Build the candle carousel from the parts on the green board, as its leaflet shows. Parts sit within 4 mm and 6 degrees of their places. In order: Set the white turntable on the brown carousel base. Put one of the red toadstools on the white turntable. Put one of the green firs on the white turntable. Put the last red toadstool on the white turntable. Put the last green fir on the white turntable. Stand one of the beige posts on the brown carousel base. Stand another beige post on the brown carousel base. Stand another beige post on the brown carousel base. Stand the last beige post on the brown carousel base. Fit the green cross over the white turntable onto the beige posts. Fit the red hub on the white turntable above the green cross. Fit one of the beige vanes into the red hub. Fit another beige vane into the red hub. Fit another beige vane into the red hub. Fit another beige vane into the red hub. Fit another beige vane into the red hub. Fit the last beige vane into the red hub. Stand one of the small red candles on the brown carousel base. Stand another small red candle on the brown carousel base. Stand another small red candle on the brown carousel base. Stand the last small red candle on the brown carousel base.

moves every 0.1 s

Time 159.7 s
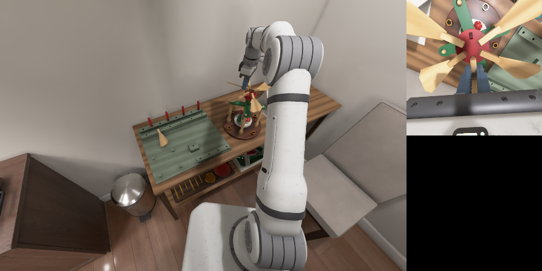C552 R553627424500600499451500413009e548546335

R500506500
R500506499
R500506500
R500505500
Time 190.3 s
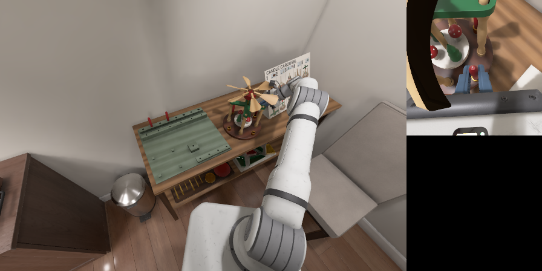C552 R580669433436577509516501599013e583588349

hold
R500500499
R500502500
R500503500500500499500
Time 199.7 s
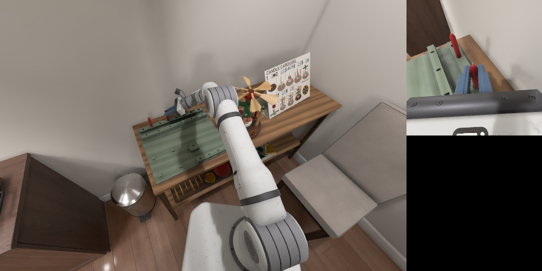C552 R443671424413549495495501600013e516589355

R501474497
R504480491500501502500
R509488485500502505500
R515493478499503506500
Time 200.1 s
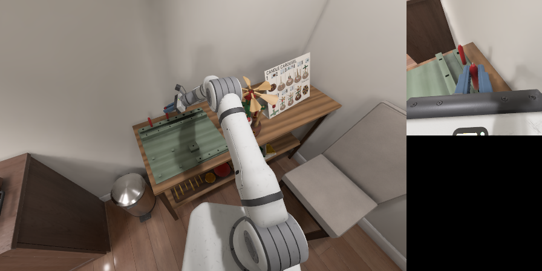C552 R445663421412547496496501600013e517580352

R520495473499504507500
R524497469500506506500
R528498468500507505500
R532499468499508503500
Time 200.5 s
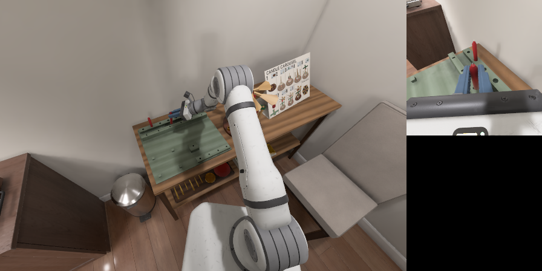C552 R455662409408538504505501600013e523568348

R536500467498508502500
R542500465497508500500
R548500463496508499500
R552500464495507498500
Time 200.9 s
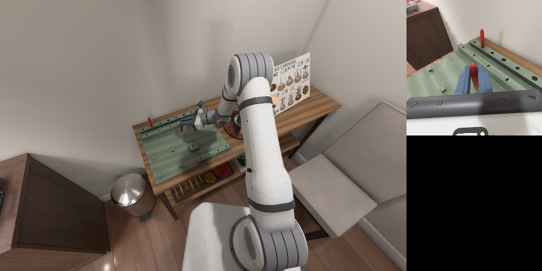C552 R469662396408538513516504599013e532557343

R554501467494505498500
R557501472495503498500
R559501477496502498500
R561500483
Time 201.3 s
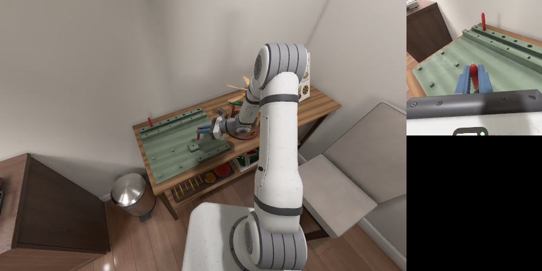C552 R493662383411541518524510597013e547551339

R563501488500499499500
R564501493503498499500
R564502497504497499500
R564502502504496498500
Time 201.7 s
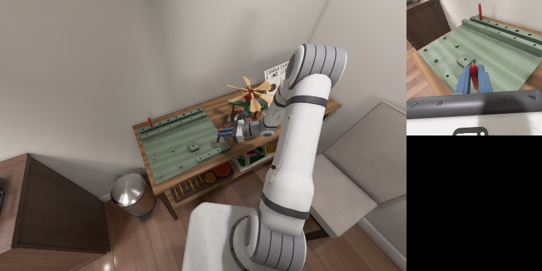C552 R522662379411542518523508597013e566551336

R565502506503496496500
R564501512502497495500
R562501519501497495500
R558501527501497496500
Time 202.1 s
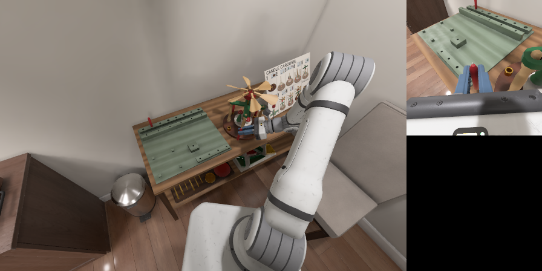C552 R549663384413546515518503598013e580555334

R553501532501498497500
R542501530501499498500
R532502524501500498500
R521504517
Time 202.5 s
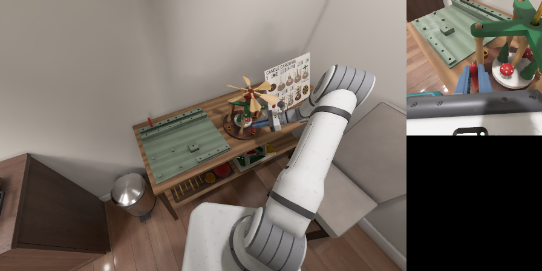C552 R567663395414549513516501599013e588564336

R513504511
R506504506500500500500
R502503503
R501502501
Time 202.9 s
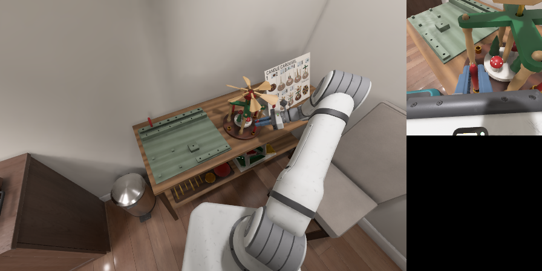C552 R571665399414549513516501599013e589567337

hold
R500500500
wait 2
R500501500
R501503500
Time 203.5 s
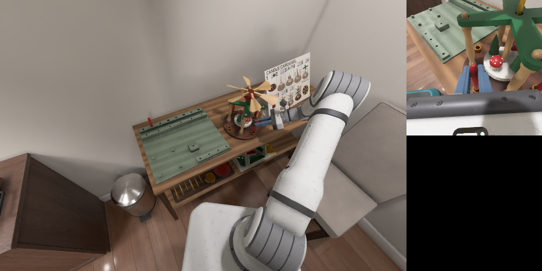C552 R571665399414550513516501599013e589568337

R501504500
R501504500
R500503500
R500503499
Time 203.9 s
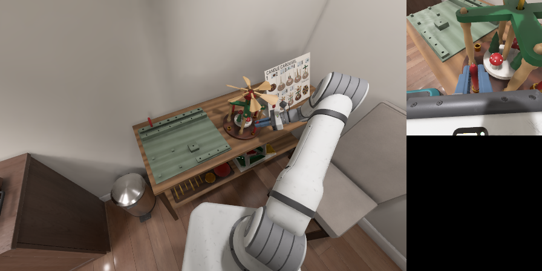C552 R571667399414550513516501599013e590569338

R500504499
R500506500
R501507500
R500505500
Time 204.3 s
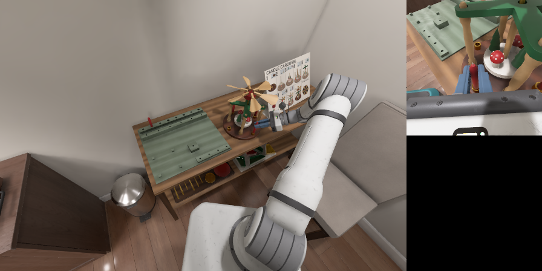C552 R571669399414549513516501599013e590571338

R500504500
R500504500
R501504500
R501504500
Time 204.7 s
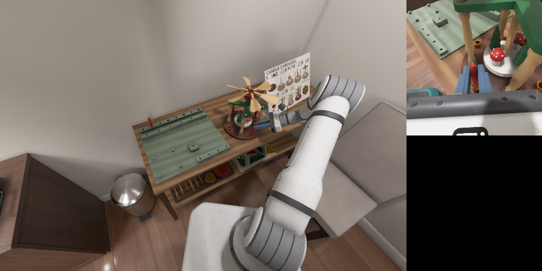C552 R571671399414549513516501599013e591572339

hold
hold
hold
R500501500500500499510
R500501500500500499507
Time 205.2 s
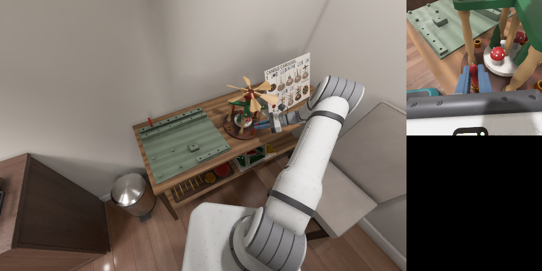C552 R571671399414549513516501599013e591572339

hold
hold
R504497498500500500506
R511493497
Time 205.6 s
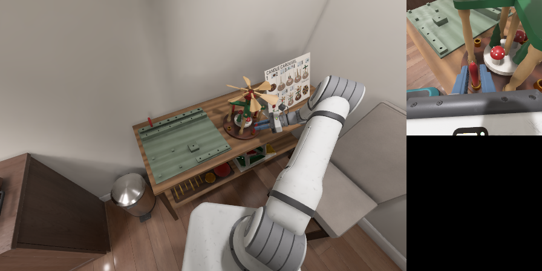C552 R573671399414550513516501599024e591572339

R516490494501500499500
R516488490502500497500
R510489483502501493500
R501491476503501490500
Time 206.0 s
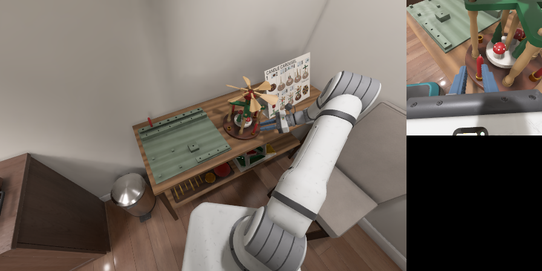C552 R578667393418555516517498599026e592566334

R490494470503500487500
R480497467501498484500
R468500468500495482500
R457504471499493481500
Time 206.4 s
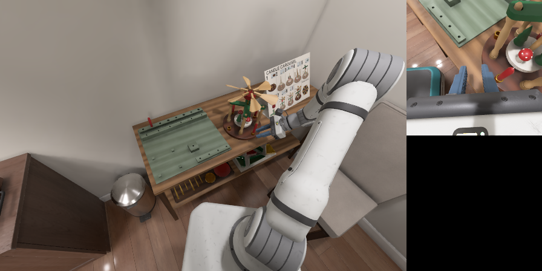C552 R567666380432572514512491599026e583549327

R450507475498491480500
R446507480497489480500
R444507485497488481500
R443506491499487482500
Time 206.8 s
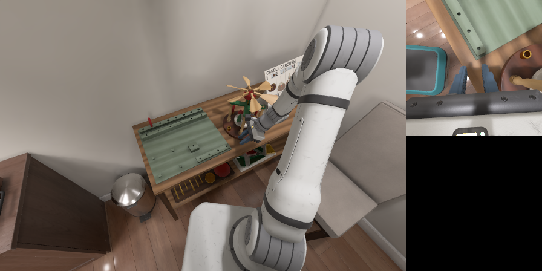C552 R545670372454589503494494600026e563538325

R442505496500486483500
R442504500501486485500
R442502504502486486500
R442500508503485487500
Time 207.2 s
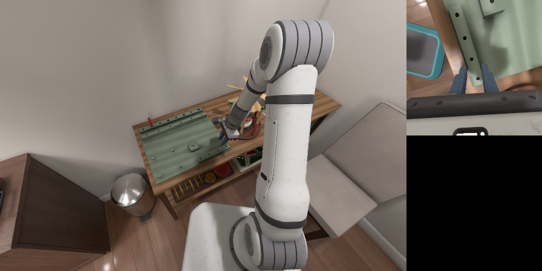C552 R520671372476597497472496596026e541536324

R442500511503485488500
R442500513504486488500
R442500514505487488500
R442500513506487488500
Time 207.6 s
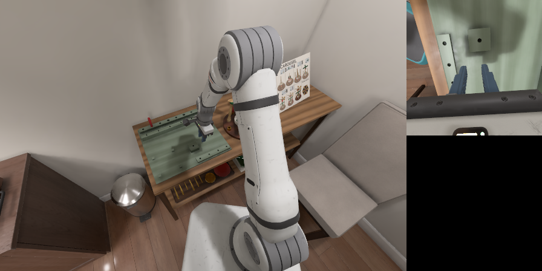C552 R496671378494600500452497588026e522539324

R443500513508487488500
R443501513509487488500
R442501513510487488500
R442501514512487487500
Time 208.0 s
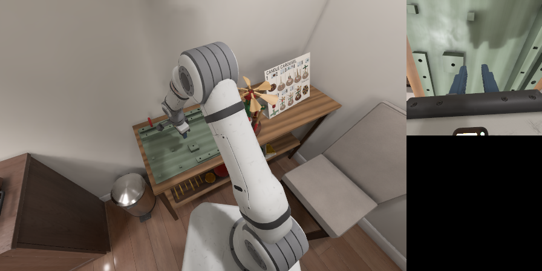C552 R471671383512598514435496576026e503545323

R442501516514487487500
R442502519515486487500
R443502522517486486500
R444501524519486486500
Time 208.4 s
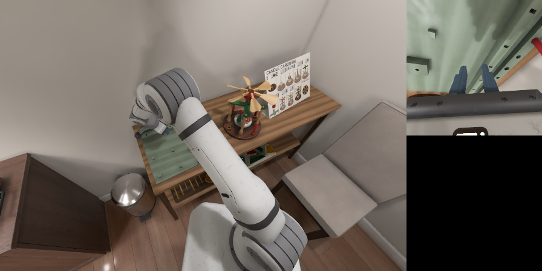C552 R447672391525588540421495561026e485557320

R444500526520486486500
R447499528521486485500
R454499526520488486500
R464500522517490489500
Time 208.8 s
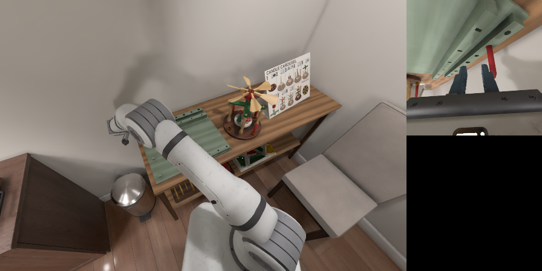C552 R427672401531569565411497546026e469576318

R477500517512493492500
R488501513508496495500
R495502509505498497500
R499503506
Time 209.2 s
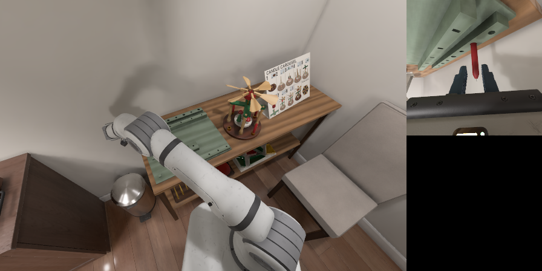C552 R420672407531557576408499539026e465586318

R500501504
hold
R501500500
hold
hold
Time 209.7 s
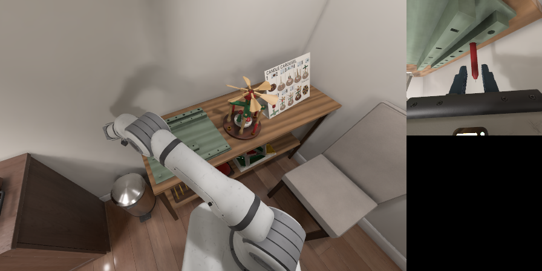C552 R420672407531557576408499539026e465587318

R503505507
R506510513
R507512516
R506510513500500500494
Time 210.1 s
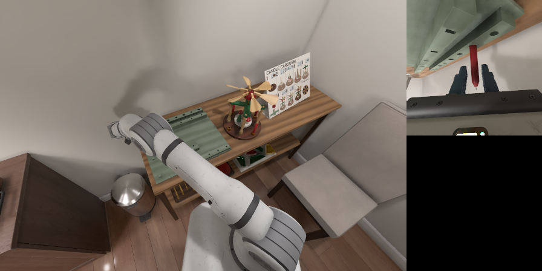C552 R422676412532557576408499539026e465591321

R504507509
R502504505
hold
hold
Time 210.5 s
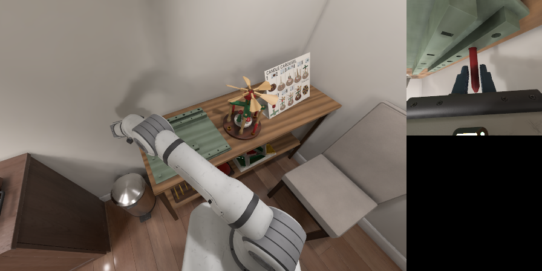C552 R423678414532557576408499539020e466593322

R500499500500500500488
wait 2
R501500500
hold
R500500500500500500504
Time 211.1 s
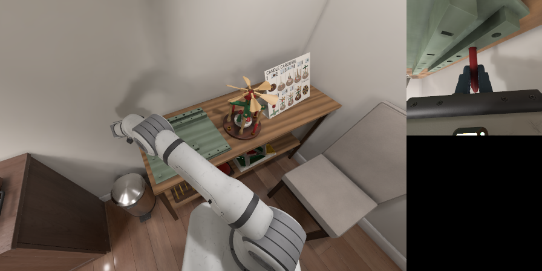C552 R423678414531557576408499539013e466593322

hold
hold
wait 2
R500491500
R500482500
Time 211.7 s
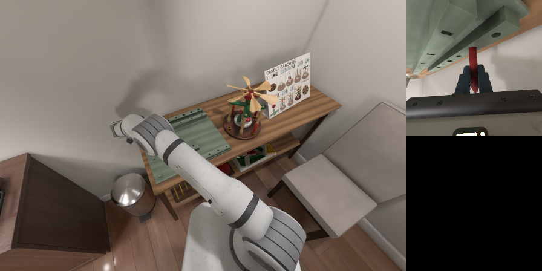C552 R423677414532557576408499539013e466592322

R501474500
R504473500500501500500
R516478502500506500500
R532486503500512500500
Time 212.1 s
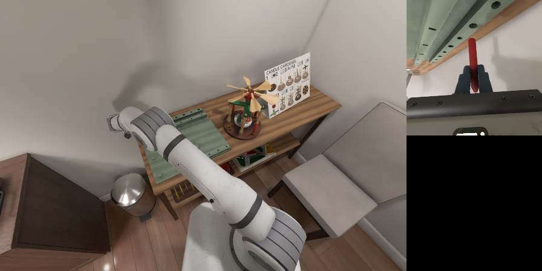C552 R426666415534557575409499542013e468585322

R549493503500518500500
R561496502500522500500
R567498502500524499500
R569501500500524499500
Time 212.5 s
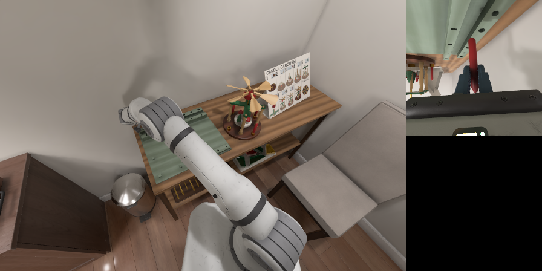C552 R449664416554557562425499566013e474580327

R568502499500524500500
R568501497500524500500
R567501495499523500500
R566501493499522500500
